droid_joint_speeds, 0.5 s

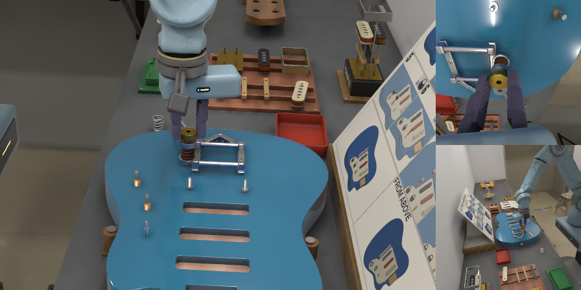R joints 10 26 14 122 -21 39 -103, 473 5 99, -1 0 -100, -97 -24 1, 22. Torso joints 526. Base. Camera 525 -871 583, 0 87 -50, 100 2 4

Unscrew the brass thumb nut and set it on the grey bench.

[0.30, 0.06, 0.35, -0.03, -0.31, 0.07, -1.14, 0.48, 0.000, 0.000, 0.000, 0.000]
